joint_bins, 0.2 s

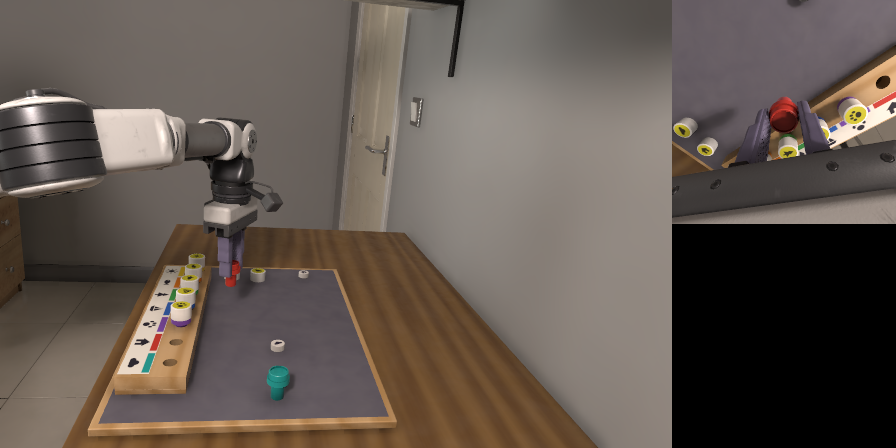R joints 62 107 -88 116 -75 84 -87, 678 -20 122, 2 0 -100, -64 -77 -1, 30. Torso joints 602. Base. Camera 478 -851 459, 41 87 -28, 91 -41 9

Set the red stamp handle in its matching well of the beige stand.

157 127 135 149 129 128 121 1 128 128 128 128
